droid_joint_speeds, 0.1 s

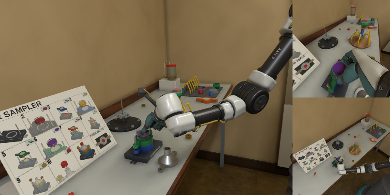R joints 28 15 62 -38 -92 145, 487 -522 95, 39 -47 -79, -76 -65 0, 32, tips 16 13 124, 15 77 125, 6 45 63, -10 43 56, -22 41 51. Torso joints 401. Base. Camera 878 173 461, -49 -83 -28, -85 53 -7

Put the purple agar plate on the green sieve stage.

[0.00, -0.01, -0.11, 0.00, 0.09, 0.07, 0.82, -0.014, -0.010, 0.000, 0.000, 0.000, 0.000, 0.000, 0.000, 0.000, 0.000, 0.000, 0.000, 0.000, 0.000, 0.000, 0.000, 0.000, 0.000, 0.00]
